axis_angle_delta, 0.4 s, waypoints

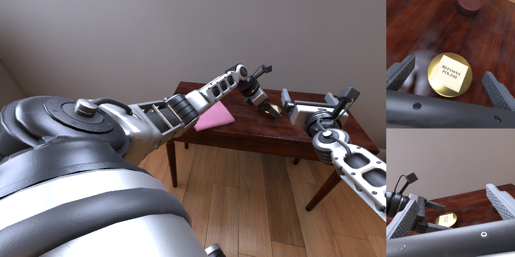R 620 272 623, 71 70 0, 70 -71 0, 110. L 669 391 497, 66 -39 -64, -50 -87 0, 110. Camera 87 70 900, 42 63 -66, 83 -56 0

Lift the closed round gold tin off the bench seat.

right position: 0.0 0.0 0.0
left position: 0.0 0.0 0.0; gripper: 6.1
